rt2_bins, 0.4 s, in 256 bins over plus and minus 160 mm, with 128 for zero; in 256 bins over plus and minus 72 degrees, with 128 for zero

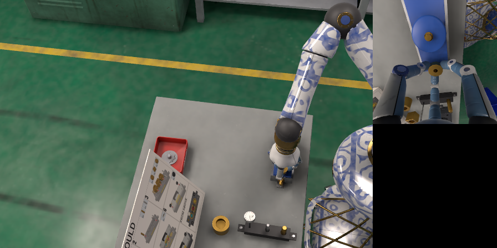R 381 49 71, -1 0 -100, -77 63 1, 23, tips 0 -19 146, 19 10 147, -16 9 146. Base. Camera 417 793 1558, 17 -50 -85, -98 -19 -9

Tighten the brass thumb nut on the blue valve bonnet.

0 129 126 128 127 127 46 240 128 128 128 128 128 128 128 128 128 128 128 128
